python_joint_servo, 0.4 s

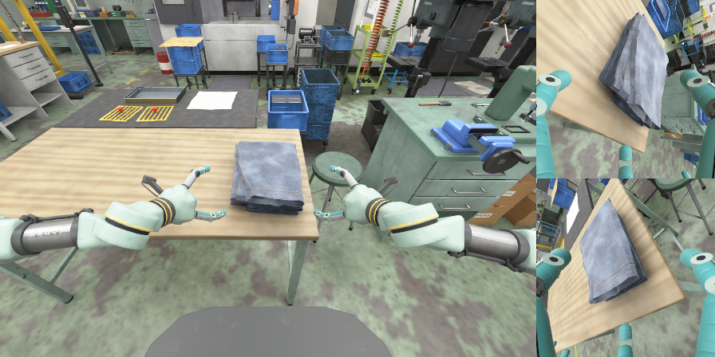R joints 59 60 -75 138 40 -77 -90, 513 -193 200, 80 26 -54, -51 -17 -84, 132, tips 0 -74 147, 64 37 147, -64 37 147. L joints 68 58 -86 138 38 -77 -84, 513 182 200, 80 -26 -54, 51 -18 84, 132, tips 0 74 147, 64 -37 147, -64 -37 147. Torso joints 422. Base. Head 0 43. Camera 108 0 643, 73 0 -68, 0 -100 0
right.servo_j([1.025, 1.039, -1.311, 2.404, 0.698, -1.336, -1.577])
right.gripper.move(0.132)
right.move_thumb(0.000, -0.074, 0.147)
right.move_index(0.064, 0.037, 0.147)
right.move_middle(-0.064, 0.037, 0.147)
left.servo_j([1.184, 1.018, -1.509, 2.406, 0.661, -1.342, -1.461])
left.gripper.move(0.132)
left.move_thumb(0.000, 0.074, 0.147)
left.move_index(0.064, -0.037, 0.147)
left.move_middle(-0.064, -0.037, 0.147)
torso.move(0.422)
base.move(0.000, 0.000, 0.000)
head.move(-0.001, 0.749)

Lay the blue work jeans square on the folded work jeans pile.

right.servo_j([1.090, 1.087, -1.306, 2.400, 0.813, -1.284, -1.649])
right.gripper.move(0.142)
right.move_thumb(0.000, -0.082, 0.147)
right.move_index(0.071, 0.041, 0.147)
right.move_middle(-0.071, 0.041, 0.147)
left.servo_j([1.249, 1.067, -1.505, 2.403, 0.759, -1.269, -1.545])
left.gripper.move(0.142)
left.move_thumb(0.000, 0.082, 0.147)
left.move_index(0.071, -0.041, 0.147)
left.move_middle(-0.071, -0.041, 0.147)
